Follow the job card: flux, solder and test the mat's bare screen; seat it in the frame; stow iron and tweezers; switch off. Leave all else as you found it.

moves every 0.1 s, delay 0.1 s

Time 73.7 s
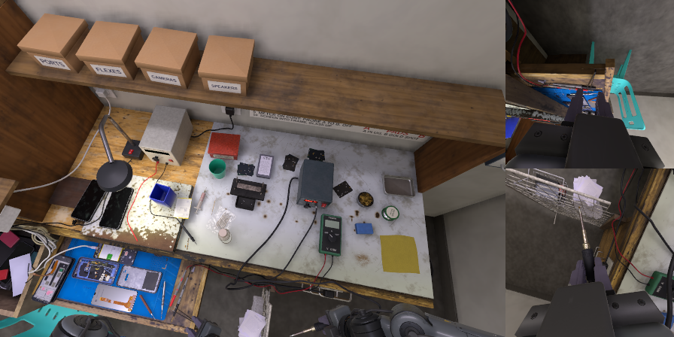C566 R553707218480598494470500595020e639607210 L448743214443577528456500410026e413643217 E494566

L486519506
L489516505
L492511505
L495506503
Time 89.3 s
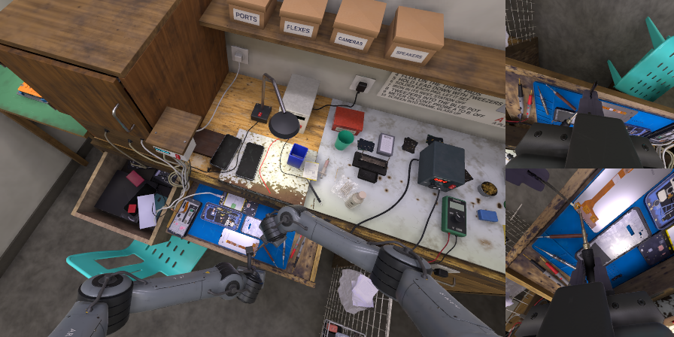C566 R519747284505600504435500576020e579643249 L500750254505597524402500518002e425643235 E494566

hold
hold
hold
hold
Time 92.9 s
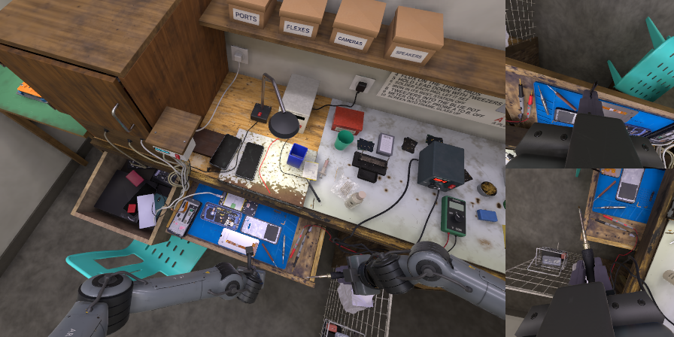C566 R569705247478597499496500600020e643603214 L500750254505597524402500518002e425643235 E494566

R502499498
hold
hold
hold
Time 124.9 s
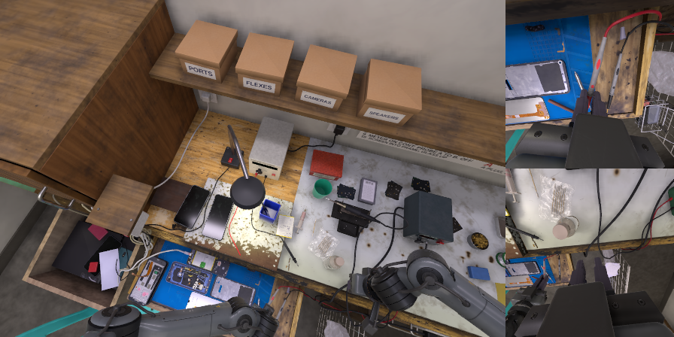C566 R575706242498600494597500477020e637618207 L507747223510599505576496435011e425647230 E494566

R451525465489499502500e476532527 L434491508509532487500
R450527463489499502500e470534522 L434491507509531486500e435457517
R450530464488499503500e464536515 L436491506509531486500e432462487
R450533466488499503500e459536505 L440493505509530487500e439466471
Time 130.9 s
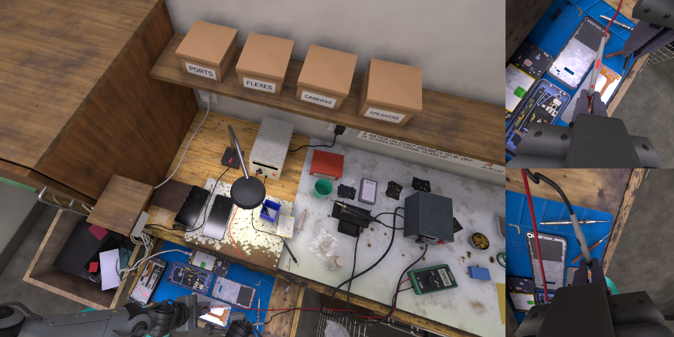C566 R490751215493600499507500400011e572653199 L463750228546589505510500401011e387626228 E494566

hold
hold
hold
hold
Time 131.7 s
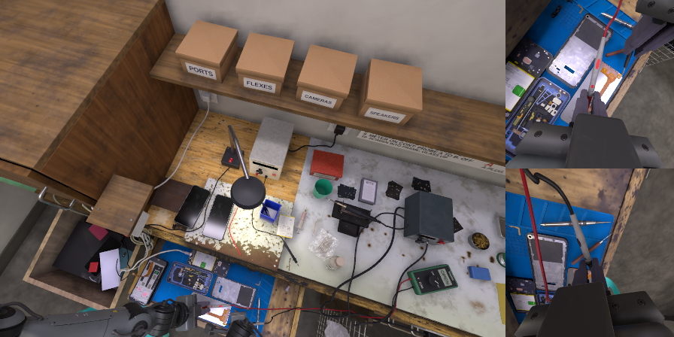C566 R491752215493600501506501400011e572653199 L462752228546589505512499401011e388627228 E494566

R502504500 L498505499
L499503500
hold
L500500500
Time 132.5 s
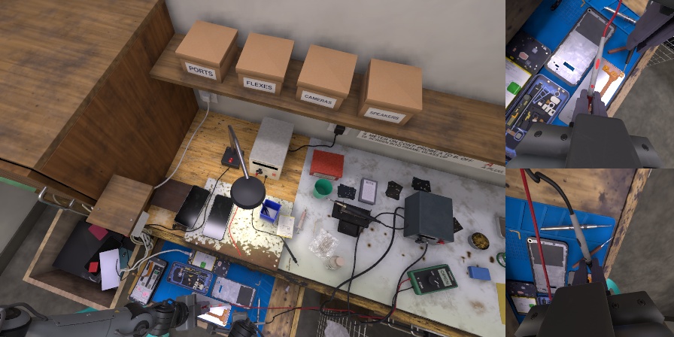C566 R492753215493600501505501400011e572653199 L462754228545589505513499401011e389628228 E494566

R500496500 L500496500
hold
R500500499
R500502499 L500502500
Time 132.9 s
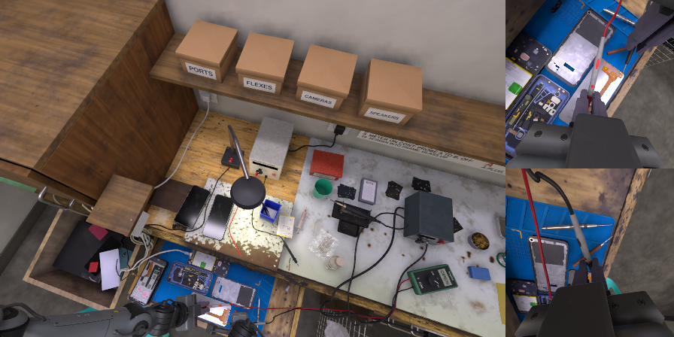C566 R492752215493600501505501400011e573653199 L462753228545589504513498401011e388628228 E494566

R500503500 L500503500
R500503500 L500502500
L500501500
L500501500
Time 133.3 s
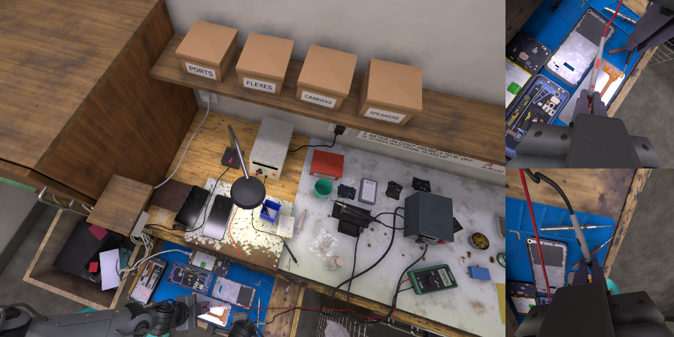C566 R492753215493600501505501400011e572653198 L462754228545589505513499401011e389628228 E494566

hold
hold
hold
hold
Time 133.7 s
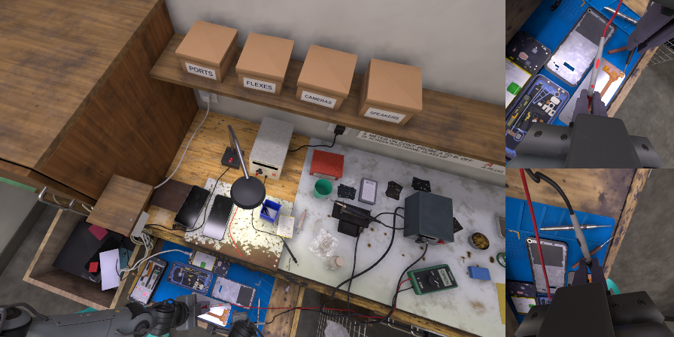C566 R492753215493600501505501400011e572653198 L462754228545589505513499401011e389628228 E494566

R500498500 L500498500
R500497500 L500496500
R500498500
L500500500
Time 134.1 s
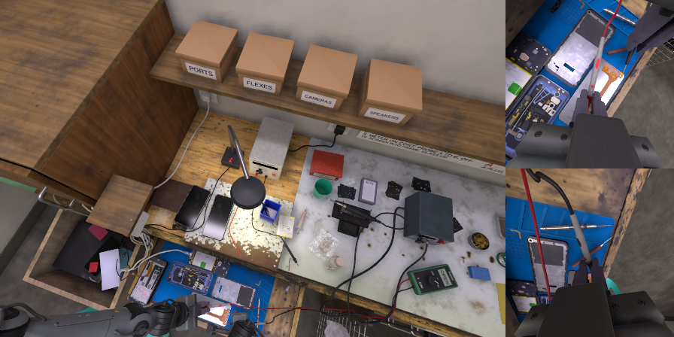C566 R492752215493600501505501400011e572653198 L462753228545589504513498401011e389628228 E494566

R501502500 L501502500
R501503500 L501503500
R500503500 L500503500
hold
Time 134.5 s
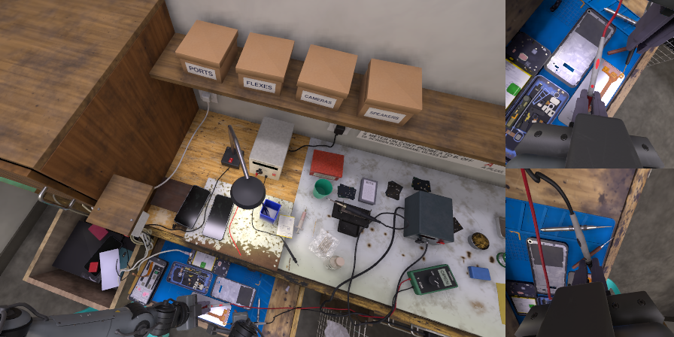C566 R492753215493600501505501400011e572653198 L463754228545589505513499401011e389629228 E494566

hold
hold
hold
hold
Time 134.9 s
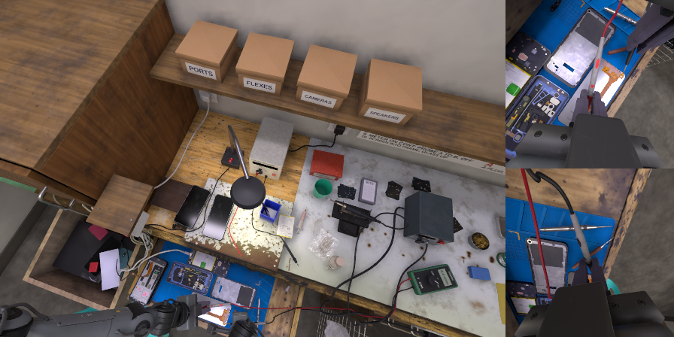C566 R492753215493600501505501400011e572653198 L463754228545589505513499401011e389629228 E494566

hold
hold
hold
hold
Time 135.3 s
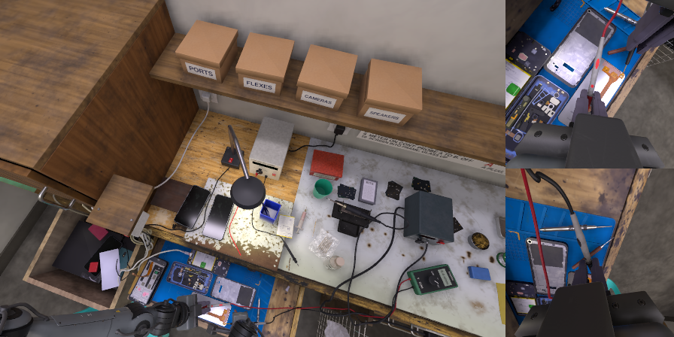C566 R492753215493600501505501400011e572653198 L463754228545589505513499401011e389629228 E494566

hold
hold
hold
hold
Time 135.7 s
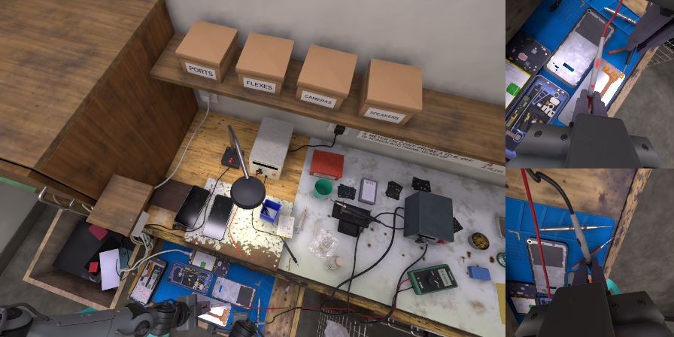C566 R492753215493600501505501400011e572653198 L463754228545589505513499401011e389629228 E494566

R500499500 L499498500
R501490500 L500489500
R502482499500499500500 L500478501
R506482498499493501500 L500475501
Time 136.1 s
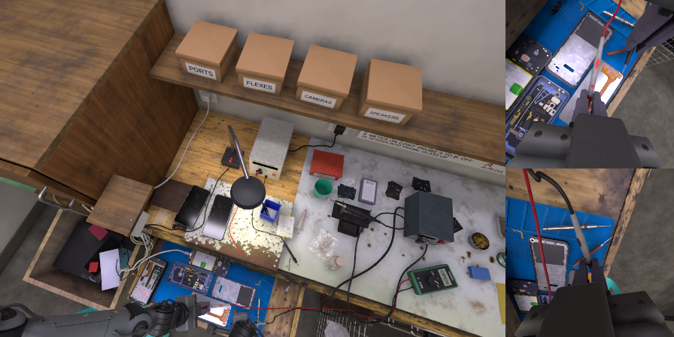C566 R493749215492600501506501400011e575653198 L463749228545589505513498401011e386626227 E494566

R510487496497486502500e521498502 L500477500
R515493494495478504500e523496499 L501487500
R519498493494471506500e522495494 L500496501
R522501491493469506500e518495492
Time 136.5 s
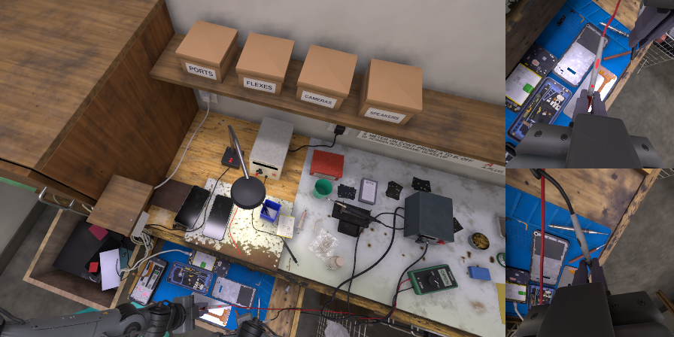C566 R499745212488599491538497407011e584651197 L463743228545589504513498401011e383622227 E494566

R523502491493468506500e513496494
R523502492493468506500e509497498
R524502491493468506500e505499502
R525502491492468506500e502501506
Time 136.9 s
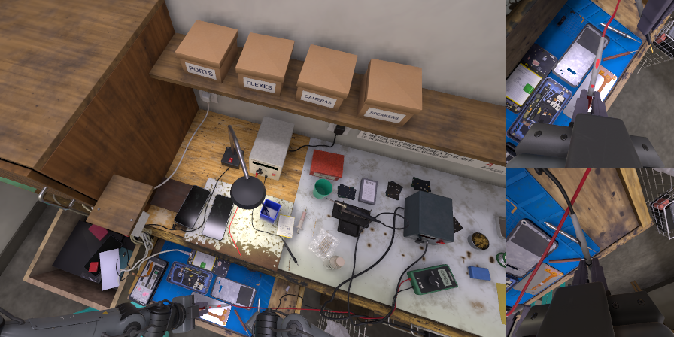C566 R509746208487596475577494437011e589650196 L463743229545589505513499401011e383622227 E494566

R524502491492468506500e499502510
R522503492493468506500e497503514
R519505493493470506500e495504517
R516509495495478504500
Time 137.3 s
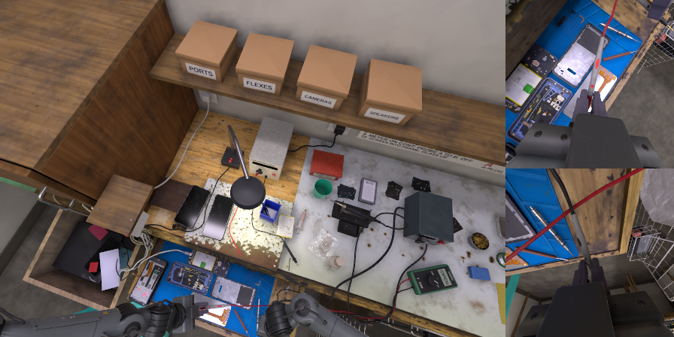C566 R519748205494592460598498480011e589651202 L463743228545589504513499401011e383622227 E494566

R512514496497487502500
R507519497498494501500
R502521499
R500517501
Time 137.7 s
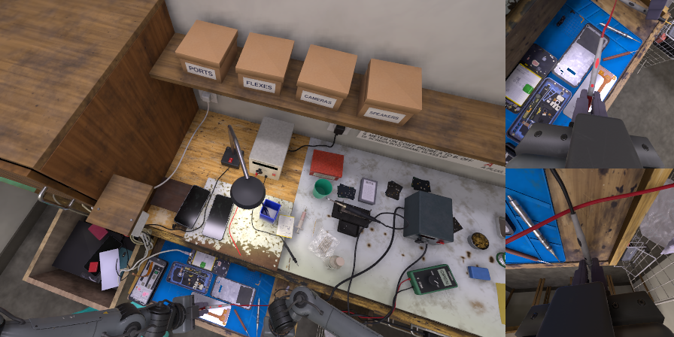C566 R523755204497590457600500493011e587652207 L463743229545589504513499401011e383622227 E494566

R500511501500500500510
R500505500500500500509
hold
hold
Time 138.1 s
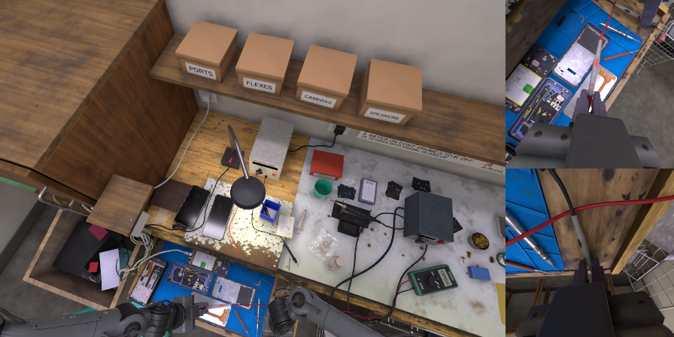C566 R523758204497590457600500493021e586652208 L463743229545589504513498401011e383622227 E494566

hold
hold
hold
hold
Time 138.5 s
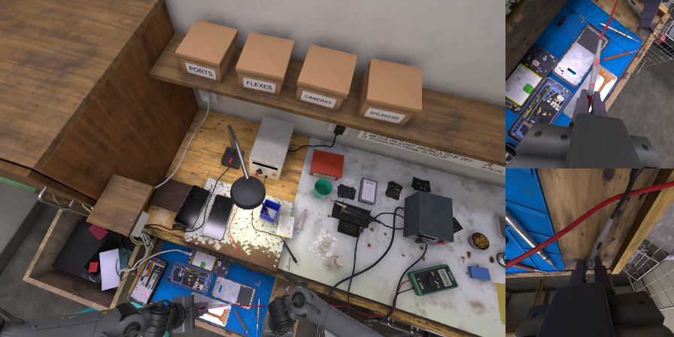C566 R523758204497590457600500493020e586652208 L462743229545589505513498401011e383622227 E494566

R499490500
R500478500500500500526
R507469500501501500500
R516463501502502499500e523492485
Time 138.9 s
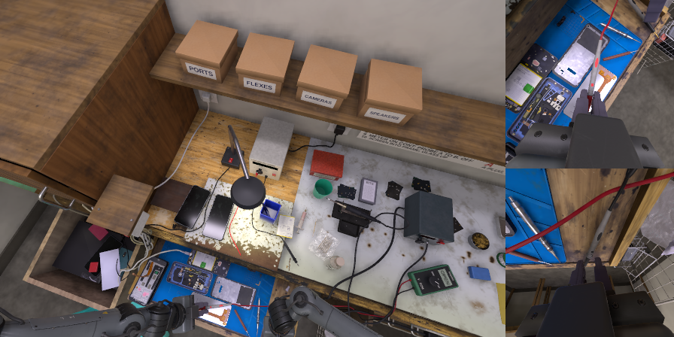C566 R524750204496590457600500492020e590651204 L462743229545589504513498401011e383622227 E494566

R531462503503505498500
R545463506504507498500 L502500500500499501500
R553464506504508498500 L512501498499494502500
R554465507505508497500 L526503497497488504500e515515503
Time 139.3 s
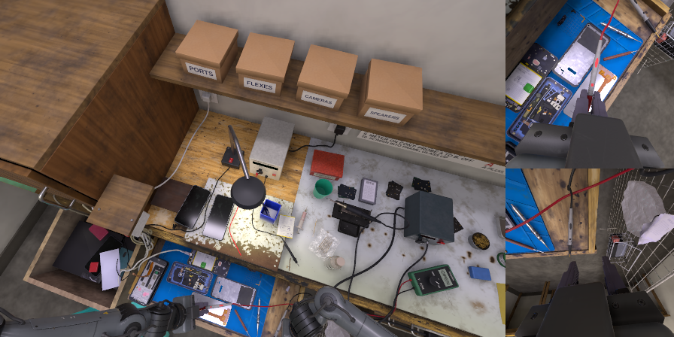C566 R541733206495593463599499483046e608643196 L464743228544590506517498401011e384623227 E494566

R554466508505508497500 L542505495494480508500e527526503
R556468510505508498500 L555506493493473511500e540537498
R559475513505509498500 L564506490492469512500e551543492
R560482517505509497500 L566506490491467513500e560543484
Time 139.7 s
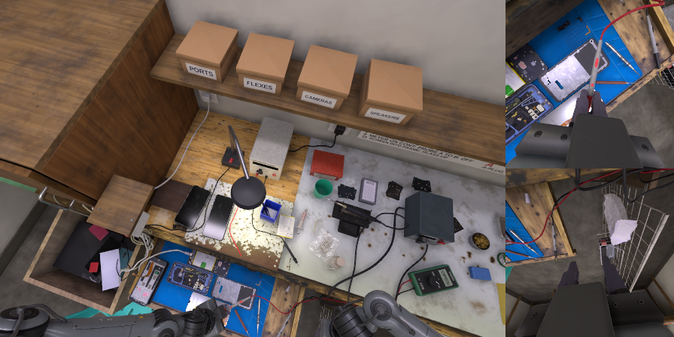C566 R566719210494596472595497470046e630624193 L487746225527596510553493416011e401638226 E494566

R559490523505508497500 L565505491492467513500
R559496526506508498500 L561506491492469512500
R559500526506508498500 L549510491493474510500
R558501527505508498500 L534514493495482507500
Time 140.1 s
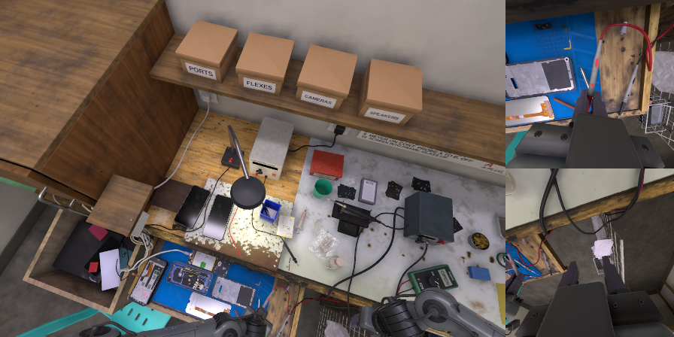C566 R592717220495598480591496458046e644603198 L514749221505600505586498449011e430653213 E494566

R557502528505508498500 L516520497498491504500
R558502528506508498500 L505524500
R558501527506508498500 L500519501
R558501527505508498500 L499512500500500500500
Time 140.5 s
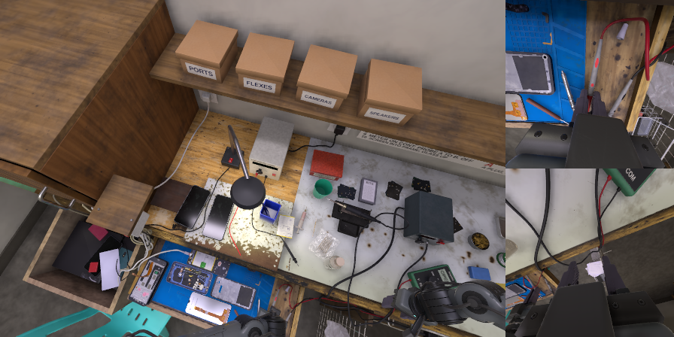C566 R618717233496599489585497447046e650587206 L518758220502600504590500456011e441654211 E494566

R558502528505508498500e502490499
R558501527505508497500e496509478
R555501524505508497500e492521470
R549501521505507498500e491524478
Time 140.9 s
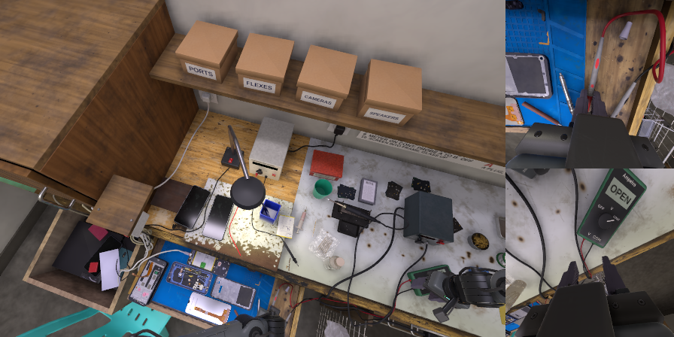C566 R644718245498600497577499437046e649590200 L518760220501600503590500457011e442654211 E494566

R537501516503505498500e494516491
R523501510502503499500 L500500501500500500510
R511501506 L500500501500500500507
hold
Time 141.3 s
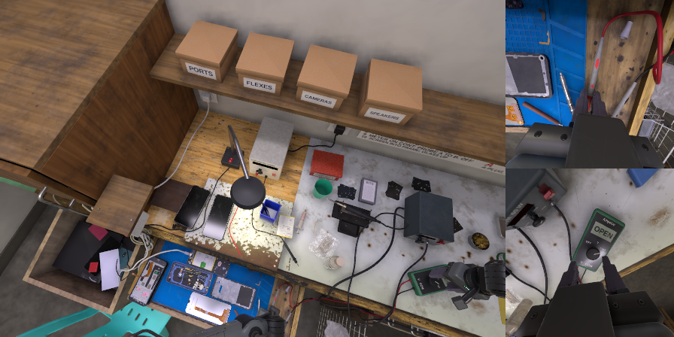C566 R656718250499600501574501433046e648594199 L518759220501600503590500457011e442654211 E494566

hold
R499500499
hold
hold
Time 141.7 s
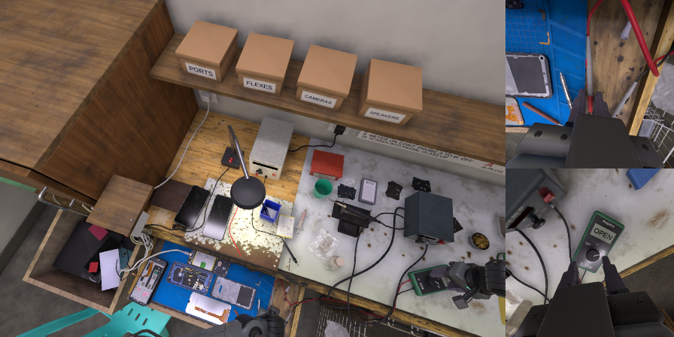C566 R656718250500600501574501433046e648594199 L518759220501600503590500457018e442654211 E494566

hold
R501510498 L500493499
R502519496499501499500 L500484499
R501521497 L499475500e486498501
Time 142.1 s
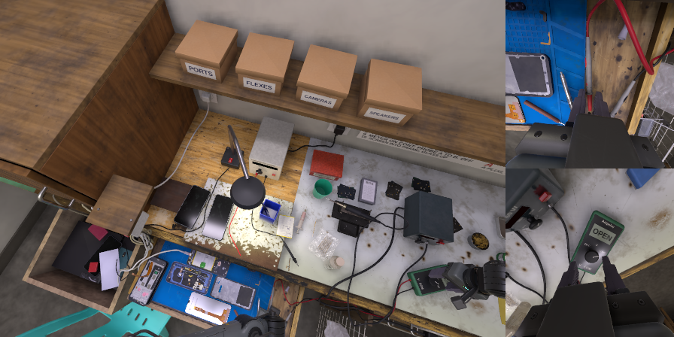C566 R656722249500600500573500432046e647597199 L518756220501600503590500457018e440654211 E494566

R502520498 L500470501
R502517499 L501474501
R501513499 L500483499
R500508500 L500492500
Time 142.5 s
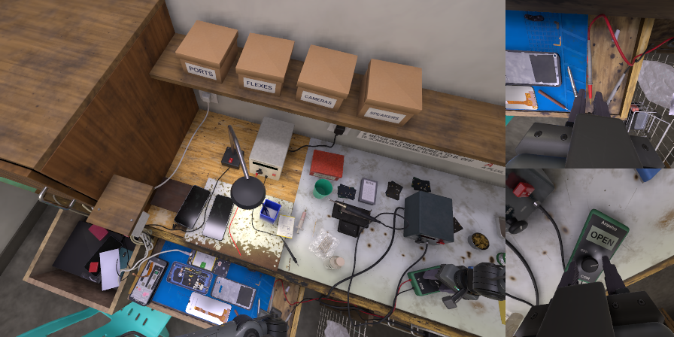C566 R657730248500600500573499432046e644604201 L518745220502600503590500457018e435654210 E494566

L500498500
hold
R501499500500500500460
R500499500500500500460
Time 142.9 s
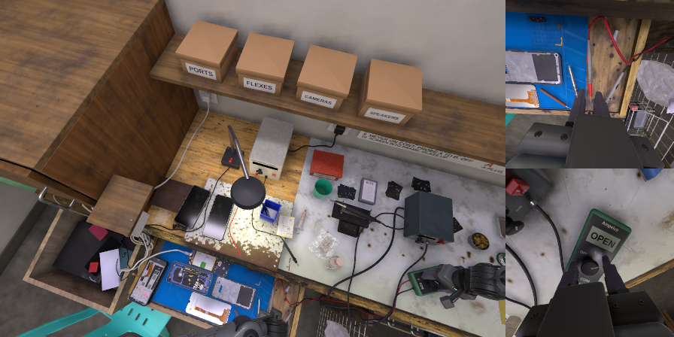C566 R657731248500600500573499432046e644605201 L518745220501600503590500457018e435654210 E494566

R500500500500500500460
hold
R500500500500500500468
hold
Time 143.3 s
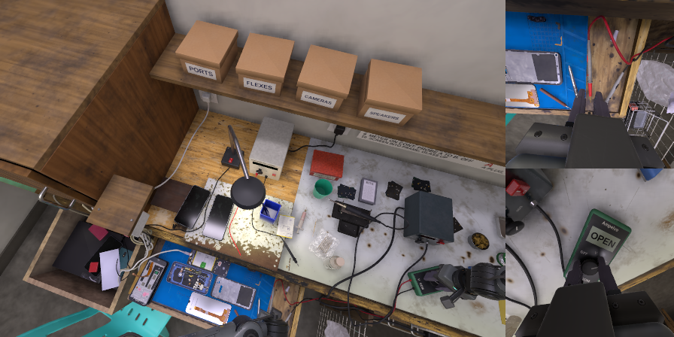C566 R657731248500600500573499432031e644604201 L518745220501600503590500457018e435654210 E494566

hold
hold
hold
hold
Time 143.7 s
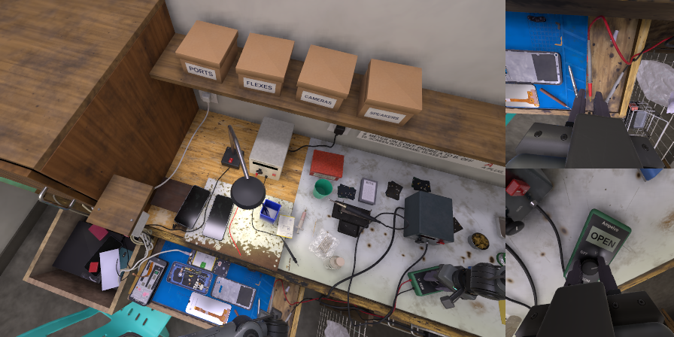C566 R657731248500600500573499432031e644604201 L518745220501600503590500457018e435654210 E494566

R503500500500494500500 L493496501500506500540
R506500501500487500500 L484492502500513500540
R509500502500478500500 L471488504500520501540
R512500503500471500500 L463485505499527501540
